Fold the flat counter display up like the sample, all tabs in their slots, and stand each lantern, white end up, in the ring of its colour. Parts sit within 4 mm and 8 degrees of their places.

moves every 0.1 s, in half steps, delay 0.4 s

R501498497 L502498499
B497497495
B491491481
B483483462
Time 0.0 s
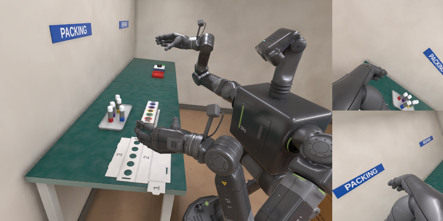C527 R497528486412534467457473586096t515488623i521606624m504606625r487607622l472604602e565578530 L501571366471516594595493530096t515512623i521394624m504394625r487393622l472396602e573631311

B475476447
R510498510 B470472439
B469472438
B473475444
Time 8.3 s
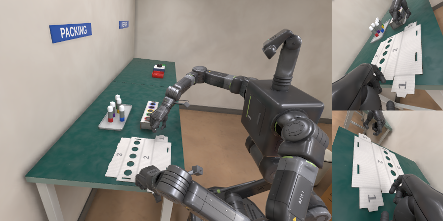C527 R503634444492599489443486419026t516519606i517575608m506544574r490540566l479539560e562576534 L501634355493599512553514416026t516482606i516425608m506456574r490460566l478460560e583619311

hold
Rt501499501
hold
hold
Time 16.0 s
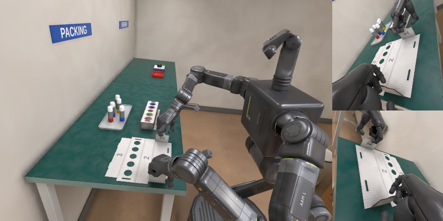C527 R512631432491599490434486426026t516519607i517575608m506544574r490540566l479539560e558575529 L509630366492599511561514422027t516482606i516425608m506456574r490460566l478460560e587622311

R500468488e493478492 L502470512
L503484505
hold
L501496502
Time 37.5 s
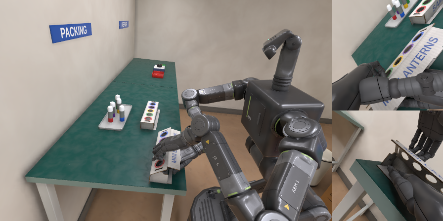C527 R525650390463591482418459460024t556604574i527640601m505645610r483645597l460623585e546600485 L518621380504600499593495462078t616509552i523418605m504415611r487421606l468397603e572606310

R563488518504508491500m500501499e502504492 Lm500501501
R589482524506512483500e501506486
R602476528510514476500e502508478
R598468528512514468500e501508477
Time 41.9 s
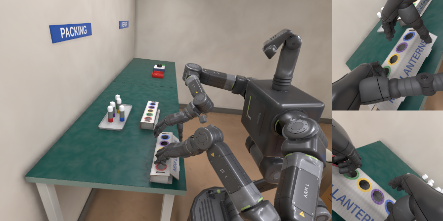C527 R515622416485599499401485493096t515488623i521606624m504606625r488607621l472604602e544565497 L521626378500600501586501448077t616509552i523419605m504415611r487421606l468397603e581607304

hold
hold
R499502503501502497500t500503501i500492501m500496500r500496500l500498501
R495504503500502496500t500509501i500487501m500491500r500490500l500494503
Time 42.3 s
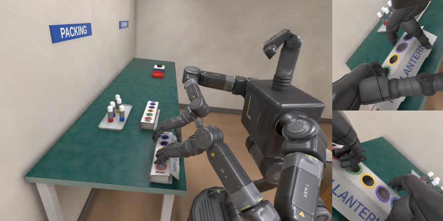C527 R514627416488599499401488493096t515488623i521606624m504606625r488607621l472604602e543569497 L521626378499600501586501448077t616509552i523419605m504415611r487421606l468397603e581607304

R493506504501502493500i500485501m500488500r500487500l500492504
R495508503501502493500t500498499i500500501m500488500r500488500
R495510503501504493500m500488500r500489500l500495502
R497508502t499516502i500491501m499500500r500496500l500495502
R497506502500502496500t500534502i499482500m500501500r499500500
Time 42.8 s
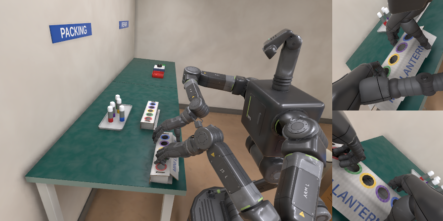C527 R513628416489599499401489494096t515490624i521600625m504602625r488602621l472601604e543570497 L521626378499600501586501448077t616509552i523419605m504415611r487421606l468397603e581607304

R497506502500502496500t501545500i499478500m500498500r500499500
R497504502500502496500t502535499m500494500r500496500
R497504502500500496500t503527497i500477499m500491500r500495500l500496501
R497506502500500496500t503526496i500475498m500491499r500494500
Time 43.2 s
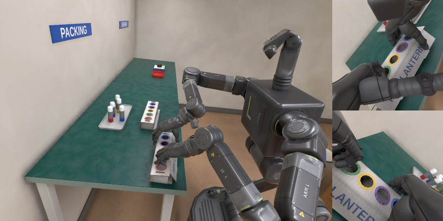C527 R512630417493600500400493495092t516489623i521599626m504591625r488589621l472594607e543571497 L521626378500600501586501448077t616509552i523419605m504415611r487421606l468397603e581607304

R497508502499500494500t503527496m500493499
R499508503501500493500t503529496i499478498r500496500
R499510503t504531496i499480499m500497500
Rt504530497i499482499r500499500
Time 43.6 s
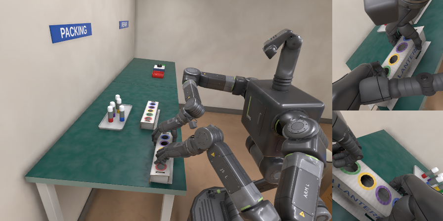C527 R512631417496600500400496496068t514508626i521591626m504590625r487588621l472591608e543571497 L521626378499600500586501449077t616509552i523419605m504414611r487421606l468397603e581607304

Rt504528497m500498500
Rt503527497i500483499
Rt503526498
Rt503525498m500499500
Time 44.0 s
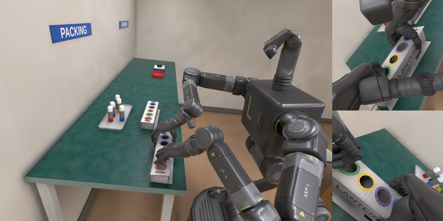C527 R511631417498600500400498496067t515505625i521588625m504587625r487585621l472588609e543572497 L521626378499600501586501449077t616509552i523419605m504415611r487421606l468397603e581607304

Rt503524499i499485500
Rt503523499
Rt504522499
Rt504523499
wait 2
R501510502 L503510501
R501512502 L505518502
R501514502 L507524501
R501512502t503524498i500484499 L510526501
R501512502 L512530500
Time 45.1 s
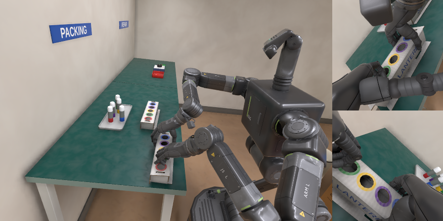C527 R511631417499600500400499496068t515505625i521588625m504588625r487585621l472588609e543572497 L521626378500600500586501449077t616509552i523419605m504415611r487421606l468397603e581607304

R500512500 L513532502
L512532500
Rt503522499i500485500m500499501
Rt503520499i500486500
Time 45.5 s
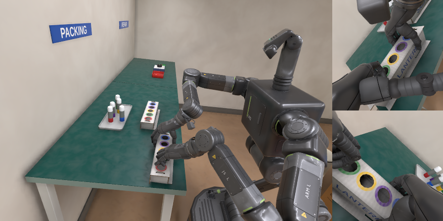C527 R511632417499600500400499496068t516505625i520588625m504588625r487586621l472588609e543573497 L521628378498600501586502449078t616509552i523419605m504414609r487421606l468397603e583608303

Rt503519499
Rm500499500
Rt501510501i500493501r500499500
Rt500501500i500500501m500500499r500500501
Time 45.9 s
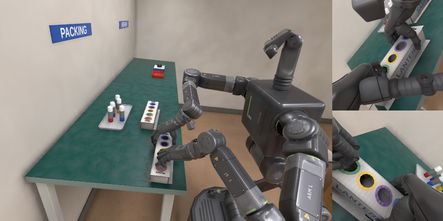C527 R511633417498600500400498496068t515505625i520588625m504588625r487586621l472588609e543573496 L522629378496600502586505449079t616509552i523419605m503411607r487421606l468397603e585608303

Rt500499500i500501500m500501500r500501500l500501500
Rt500499500i500501499m500502500r500502500
Rt500498500i500502499m500503500r500503499l500503500
Rt500498500i500503500m500503500r500503500l500503499
Rt500491500i500509500m500509500r500511500l500510496
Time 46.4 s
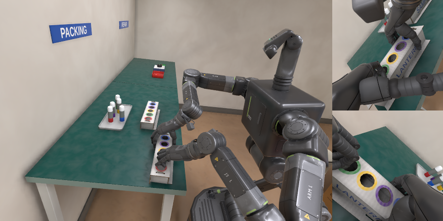C527 R511634417499600500400499496070t515504625i520589626m504588625r487586622l472588609e543573496 L522629378495600502586505449079t616509552i523419605m503412606r487421606l468397603e585608302

Rt500489499i500507501m500509500r500512500l500509496
Ri500506500
Rt500498500l500504498
Rt500501500l500502499
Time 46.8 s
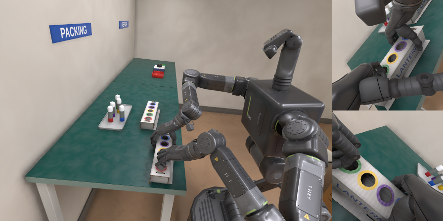C527 R511634417500600500400500496077t515501625i520593625m504592625r487590621l472590609e543574496 L522629378495600502586505449079t616509552i523419605m503412606r487421606l468397603e585608302

R501496502
Rt500502500
R501496502
R501486502 L510516501
R503466501499500503500e500476500 L510500501
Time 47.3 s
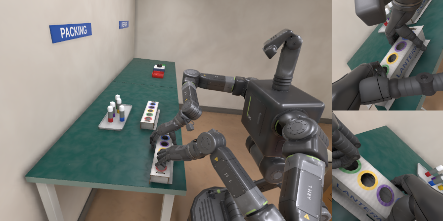C527 R511634417500600500400500496094t515492624i520600625m504600625r487601621l472601604e543574496 L522629378495600502586505449079t616509552i523419605m503412606r487421606l468397603e585608302

R504444503499500507500 L508478502
R506430506499500514500 L507456501
R509428511498498522500 L506436485499504498500
R512432518498496529500 L505428456505510504500
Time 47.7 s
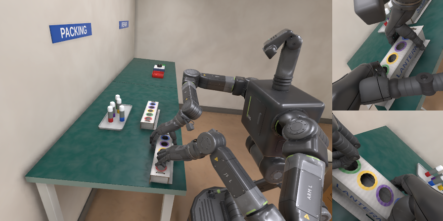C527 R511634417500600500400500496092t515494624i520600625m504600625r487601621l472601604e543573496 L522629378496600502586505449079t616509552i523419605m503412607r487421606l468397603e585608302

R514440522498494533500 L508436427507516508500
R515444523499494535500e511472528 L510444407510520510500
R515450523498494533500e513472527 L511450400510522510500
R515452526498494533500 L510452398511524512500
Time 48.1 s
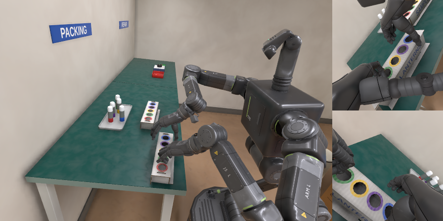C527 R511622418491600499401491495092t515494624i520600625m504600625r487601621l472601604e544567498 L523622377499600501585501448077t616509552i523419605m504416612r487421606l468397603e581605303

R512462521498494526500 L510454403511524512500
R507480512499498514500 L511456409509524511500e601334476
L508456415509520511500e573356496
R501500502500500500500 L505460422509516511500e553408505
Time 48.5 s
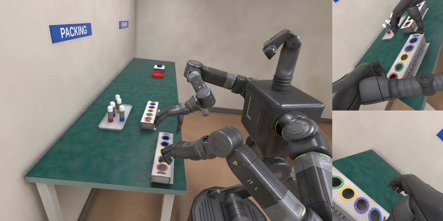C527 R513612421472596497404471492092t515494624i520600625m504600625r487601621l472601604e546561504 L524612364494600506579508440077t616509552i523419605m504416612r487421606l468397603e598592291

L504468441507512508500
L506484469505508504500
L504494491
hold
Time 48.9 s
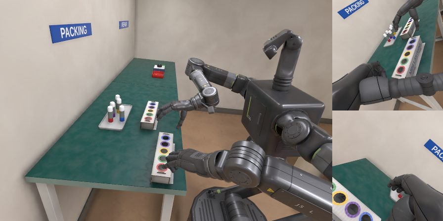C527 R514606424458591495410458490092t515494624i520600625m504600625r487601621l472601604e547560507 L526602343487598515566519428077t616509552i523419605m504416612r487421606l468397603e617565286

hold
hold
hold
L502498503
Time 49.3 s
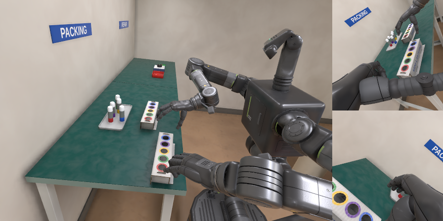C527 R514606424458591495410458490092t515494624i520600625m504600625r487601621l472601604e547559507 L527598335484597520561525425077t616509552i523419605m504416612r487421606l468397603e621559286

L503500505
hold
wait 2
B502500500
B511498500
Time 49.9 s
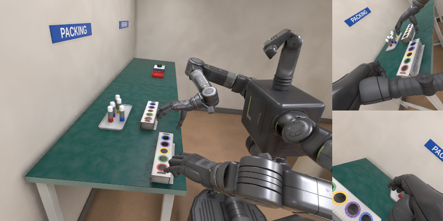C527 R514606424458591495410458490092t515494624i520600625m504600625r487601621l472601604e547559507 L527599335484597519561525425077t616509552i523419605m504416612r487421606l468397603e621559286

B522496500
L493500504499500498500 B526495500
B518496500
hold
hold
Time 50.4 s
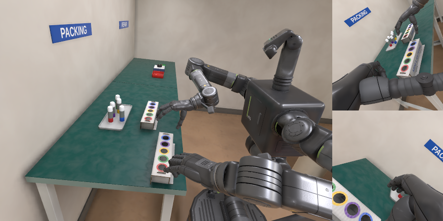C527 R513605424458590495410457490092t515494624i520600625m504600625r487601621l472601604e546559507 L526598335484597519561525425077t616509552i523419605m504416612r487421606l468397603e620559286

R517490497
hold
hold
hold
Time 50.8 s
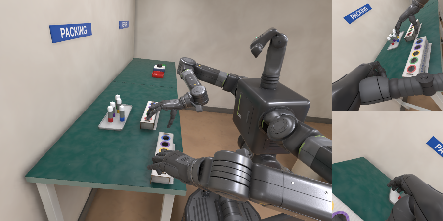C527 R503607427459591495409459490092t515494624i520600625m504600625r487601621l472601604e538559509 L516600338486597519561524425077t616509552i523419605m504416612r487421606l468397603e612559288

hold
hold
hold
hold
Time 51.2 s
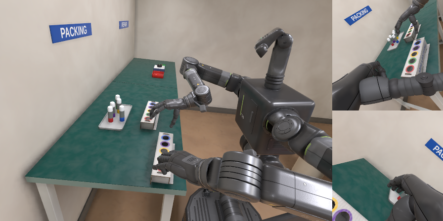C527 R505606426458591495410458490092t515494624i520600625m504600625r487601621l472601604e539559509 L519599337485597519561524425077t616509552i523419605m504416612r487421606l468397603e612560288

hold
Rm500498500
Rt500498500i499502500m500483497r500490501l501497501
Rt500496499i497504499m501456481r501465494l502478506
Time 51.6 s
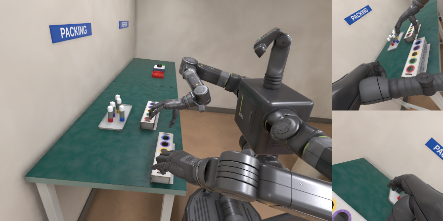C527 R505606426458591495410458490092t515494624i520600625m504600625r487601621l472601604e538559509 L518599337485597519561524425077t616509552i523419605m504416612r487421606l468397603e612559288

Rt500495499i495504499m502452463r502443466l506449494
Rt500496499i496503499m502465459r503453448l507443467
Rm501486472r502479455l505464454
Rr501497478l501490465
Rm500499494l500500486
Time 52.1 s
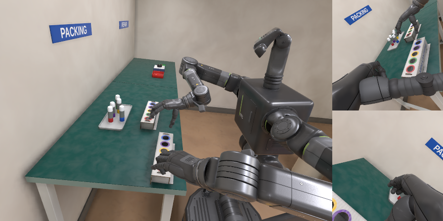C527 R505606426458591495410458490088t515492624i520602625m504588623r487594622l472598605e538559509 L518599337485597519561524425077t616509552i523419605m504416612r487421606l468397603e612559288

Rt500503501i500499500m500500496r500500498l500501494
R491496517496502500500t500510502i500494502
R474492540490506499500t500511501i500489501
R453490567484512495500t500512500i500485501l500501499
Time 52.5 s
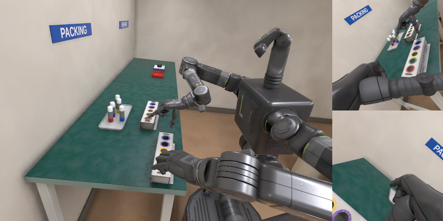C527 R505606426458591495410458490072t515488623i515606624m506543578r490540568l479538566e538559509 L518599337485597519561524425077t616509552i523419605m504416612r487421606l468397603e612559288

R438488585478516494500t500510500i500488500e541512582
R428488597476518493500t500511500i500489500e548512583
R426488598476518493500t500513500i500488500e549512576
R426492601476518493500t500509500i500492500m501500499r500500499l501500499e549520571
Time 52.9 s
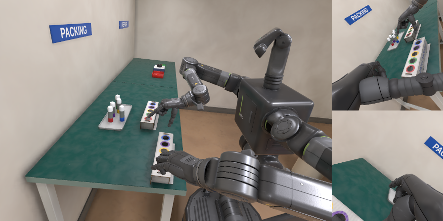C527 R503605429458591494410458493060t515497625i515599626m506543575r490540566l479538560e540560512 L518599337485597519561524425077t616509552i523419605m504416612r487421606l468397603e612559288

R427492600474518494500t500499500i500499500r499500500l501500500e546518559
R427494600474520494500t500502500i500498500r500500501e540518547
R427494600475520496500t500507499i500490499r500500499e534514536
R427502600476518493500t501520497i502479496m500500497r500500497l500500498e527516528
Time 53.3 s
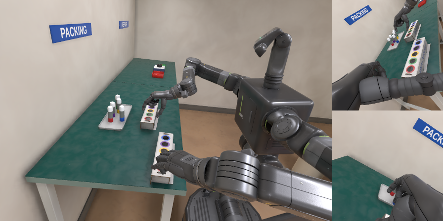C527 R489604445462591485408463509038t515510625i515583626m506543575r490540566l478539560e548563528 L518599337485597519561524425077t616509552i523419605m504416612r487421606l468397603e612559288

R427500600474518494500t500501500i500501500m500500501r500500501l500499500e524512523
R427502600474518494500i499509501r500500501l500500501e519508517
R427504600475520496500t499491501
R427508600476520495500
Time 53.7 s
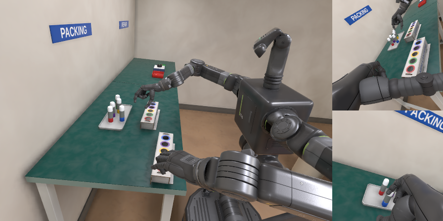C527 R477603462463590475408469524033t515514625i515579625m507543574r490540566l479539559e556566538 L518599337485597519561524425077t616509552i523419605m504416612r487421606l468397603e612560288

R428510597476520493500
R428510597476518493500
R430512596476518495500
R436510591477518497500
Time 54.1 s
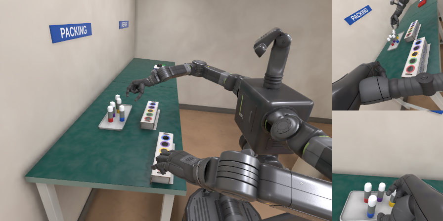C527 R460604483464585463411480542028t515517624i515577625m507543574r490540566l479539560e560568542 L518599337485597519561524425077t616509552i523419605m504416612r487421606l468397603e612559288

R446510576480516497500e475508475
R465506552487510498500
R484502525
hold
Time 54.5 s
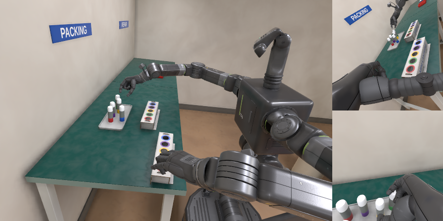C527 R445606501463581454417493555029t515516624i515578625m507543575r490540566l479539560e558571540 L518599337485597519561524425077t616509552i523419605m504416612r487421606l468397603e612559288

hold
hold
R495510496t500504500i500497500
R491522491t500506500i500495500
